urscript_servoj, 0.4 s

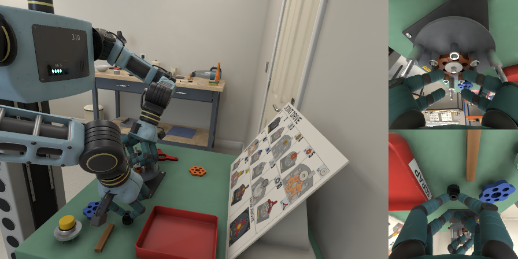R joints 73 65 -95 106 -78 56 30, 426 -191 43, -3 46 -89, -100 -6 1, 13, tips 19 -14 131, 19 15 132, -19 9 130, -19 -10 129. L joints 59 25 -79 104 -101 72 51, 357 -57 64, -18 -43 -88, 92 -38 0, 26, tips 18 21 109, 19 -21 109, -19 -21 109, -19 21 109. Torso joints 735. Base. Camera 647 -584 403, -20 92 -34, 97 24 9
servoj([1.2661, 1.1323, -1.6576, 1.8586, -1.3697, 0.9845, 0.5176]) # right
rq_move(226) # right
set_thumb([0.019, -0.014, 0.131]) # right
set_index([0.019, 0.015, 0.132]) # right
set_middle([-0.019, 0.009, 0.130]) # right
set_ring([-0.019, -0.010, 0.129]) # right
servoj([1.0211, 0.4369, -1.3743, 1.8236, -1.7612, 1.2551, 0.8868]) # left
rq_move(196) # left
set_thumb([0.018, 0.021, 0.109]) # left
set_index([0.019, -0.021, 0.109]) # left
set_middle([-0.019, -0.021, 0.109]) # left
set_ring([-0.019, 0.021, 0.109]) # left
set_torso([0.735])
set_base([0.000, 0.000, 0.0000])

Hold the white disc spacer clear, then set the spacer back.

servoj([1.2587, 1.1276, -1.6634, 1.8574, -1.3876, 0.9705, 0.5320]) # right
rq_move(255) # right
set_thumb([0.019, -0.011, 0.130]) # right
set_index([0.019, 0.010, 0.129]) # right
set_ring([-0.019, -0.009, 0.129]) # right
servoj([1.0116, 0.4360, -1.3815, 1.8129, -1.7694, 1.2449, 0.8760]) # left
rq_move(208) # left
set_thumb([0.018, 0.016, 0.109]) # left
set_index([0.019, -0.016, 0.109]) # left
set_middle([-0.019, -0.016, 0.109]) # left
set_ring([-0.019, 0.016, 0.109]) # left
